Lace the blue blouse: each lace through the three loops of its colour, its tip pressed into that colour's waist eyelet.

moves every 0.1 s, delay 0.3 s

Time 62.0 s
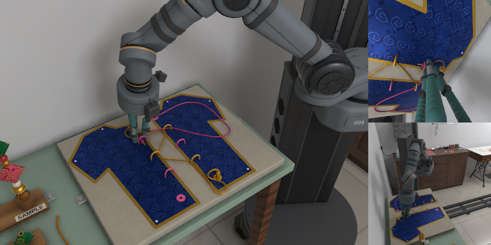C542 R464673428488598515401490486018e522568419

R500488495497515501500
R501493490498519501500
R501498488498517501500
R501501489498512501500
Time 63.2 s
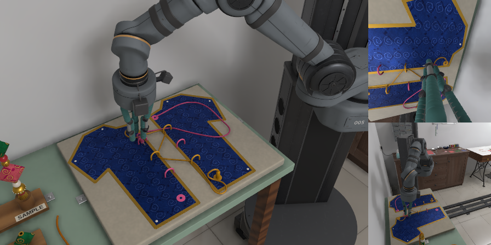C542 R465667423492599511403489520018e523566417

R506500496496521499500
R507500496495526499500
R507500496494529498500
R508500496494529498500
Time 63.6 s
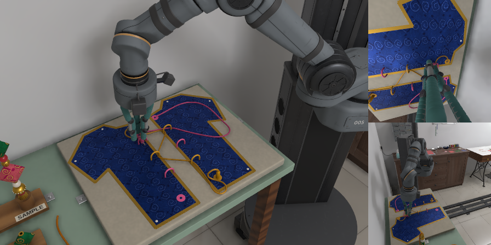C542 R466667422493599509406490533014e524566418

R507503497496526498500
R506506496497522498500
R502512498498514498500
R500517500
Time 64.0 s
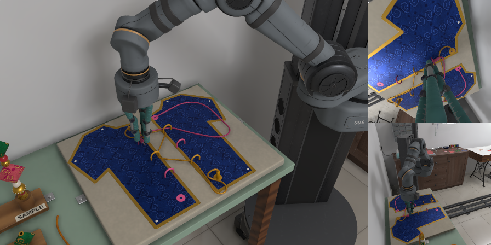C542 R470667420498600502431498573014e524567419

R499515502499501500500
R500508501500500500486
R500502501
hold
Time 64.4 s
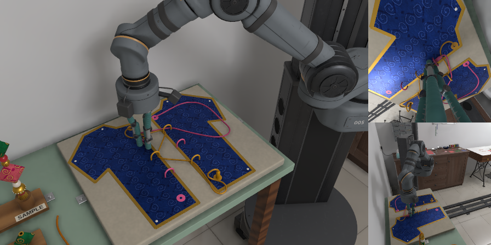C542 R470673420500600500441501581014e521570419

R500500500
hold
hold
hold
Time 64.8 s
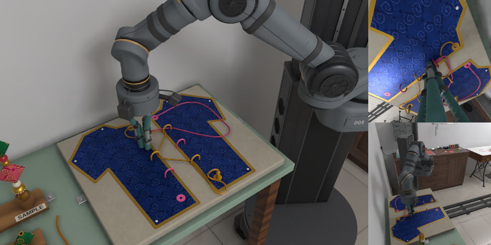C542 R470674420500600500441500581005e521571419

hold
hold
hold
hold
R503499497500498500500
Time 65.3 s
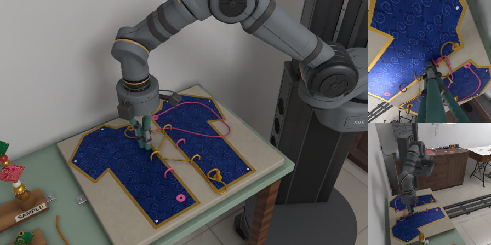C542 R470674420500600500441500581003e521571419

R508498493500495500500
R513496491500489501500
R516496493500484500500
R518496499500484500500
R519497505500487499500
R519499508500495499500
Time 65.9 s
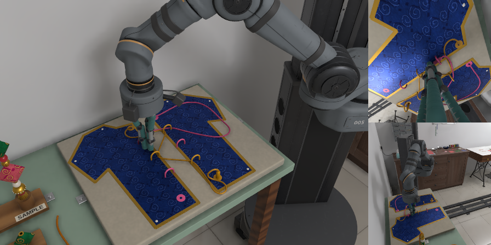C542 R473673417500600500434500575003e524568418

R516501509500503499500
R508503507500506500500
R501504504500506500510
R498503501500504500500
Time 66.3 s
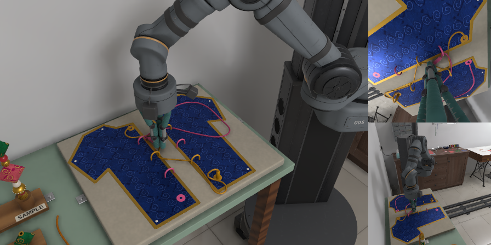C542 R482672419500600500423500563003e530563418

R499501500
hold
R500499500500501500508
R500497500501506500500
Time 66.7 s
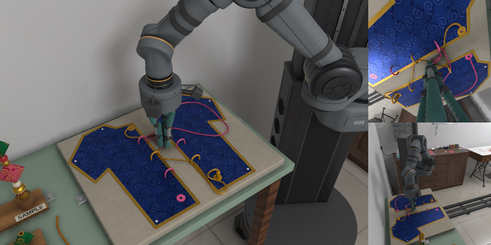C542 R483673421500600500427500569013e530563419

R500494500502512501500
R499491501502519503500
R498490501502525504500
R496492503503527505500
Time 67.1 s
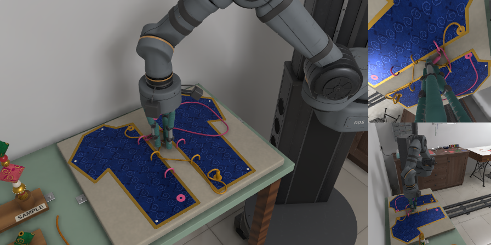C542 R483672421499600501432499573021e531562418

R494495505503528505500
R493496506502528505500
R493496507501528505500
R493496506501527506500
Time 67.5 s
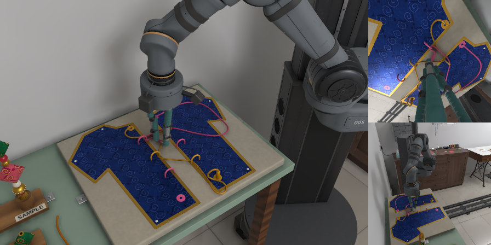C542 R482669421495600504458494591022e534561416

R493496505501526506500
R495497504501521505500
R496498503501514504500
R498499502500508503500
